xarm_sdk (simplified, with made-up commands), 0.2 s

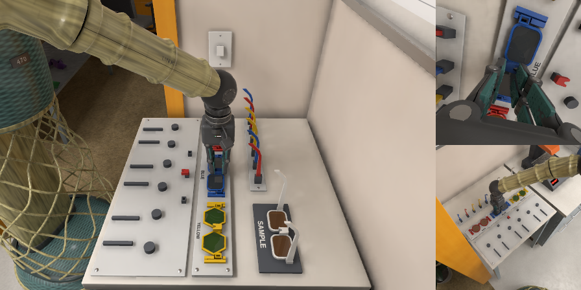R 790 3 37, 0 1 -100, -94 -33 -1, 20. Base. Camera 990 -554 592, -26 72 -64, 94 34 0
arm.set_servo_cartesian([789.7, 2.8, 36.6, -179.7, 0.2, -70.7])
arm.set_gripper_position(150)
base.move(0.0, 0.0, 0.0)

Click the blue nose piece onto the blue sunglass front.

arm.set_servo_cartesian([789.9, 2.6, 33.4, -179.7, 0.2, -70.7])
arm.set_gripper_position(250)
